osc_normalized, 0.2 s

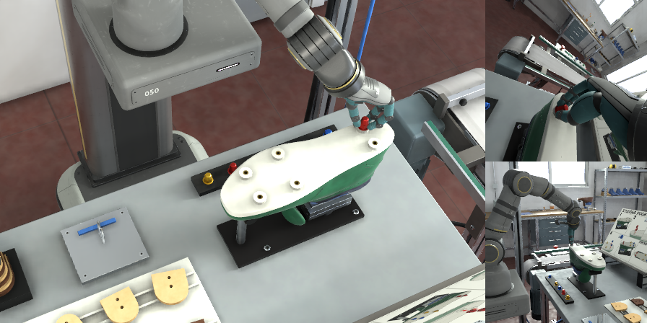R 477 212 204, 0 0 -100, 44 90 0, 7, tips 11 28 104, 20 45 105, 6 50 106. Base. Camera 1104 -370 1223, -51 29 -81, 44 90 5

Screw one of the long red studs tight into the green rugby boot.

[-0.003, 0.000, 0.000, 0.001, 0.002, -0.505, 1.00, 0.000, 0.000, 0.000, 0.000, 0.000, 0.000, 0.000, 0.000, 0.000, 0.000, 0.000, 0.000]
